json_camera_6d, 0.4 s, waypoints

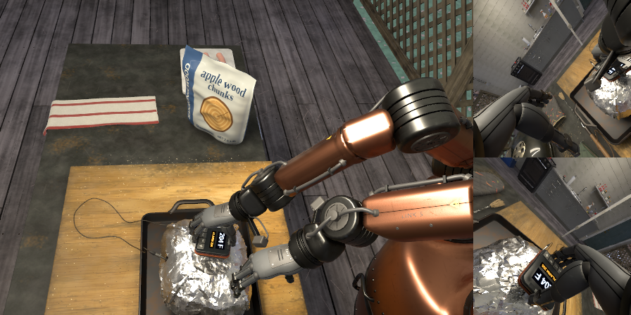R -50 183 1001, -8 69 72, -99 -14 2, 71, tips 12 -2 105, 18 81 105, 3 82 105, -10 82 102. L 47 219 804, -9 69 72, 99 -3 15, 81, tips 13 10 103, 18 -89 104, 3 -89 105, -11 -90 102. Camera 1075, 9 -69 -72
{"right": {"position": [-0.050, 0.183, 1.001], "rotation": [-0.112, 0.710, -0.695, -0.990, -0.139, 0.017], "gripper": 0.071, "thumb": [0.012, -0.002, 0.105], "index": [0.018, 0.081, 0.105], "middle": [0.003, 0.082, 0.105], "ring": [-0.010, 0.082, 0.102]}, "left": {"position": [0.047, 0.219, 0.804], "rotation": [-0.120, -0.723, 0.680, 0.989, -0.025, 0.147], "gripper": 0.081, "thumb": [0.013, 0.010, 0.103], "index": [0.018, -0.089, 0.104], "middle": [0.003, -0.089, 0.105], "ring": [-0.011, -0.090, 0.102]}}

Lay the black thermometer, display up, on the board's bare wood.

{"right": {"position": [0.016, 0.088, 1.105], "rotation": [-0.112, 0.710, -0.695, -0.990, -0.139, 0.018], "gripper": 0.056, "thumb": [0.013, 0.017, 0.106], "index": [0.018, 0.070, 0.107], "middle": [0.003, 0.077, 0.105], "ring": [-0.011, 0.079, 0.102]}, "left": {"position": [0.048, 0.220, 0.803], "rotation": [-0.120, -0.723, 0.680, 0.989, -0.025, 0.147], "gripper": 0.081, "thumb": [0.013, 0.010, 0.103], "index": [0.018, -0.089, 0.104], "middle": [0.003, -0.089, 0.105], "ring": [-0.011, -0.090, 0.102]}}
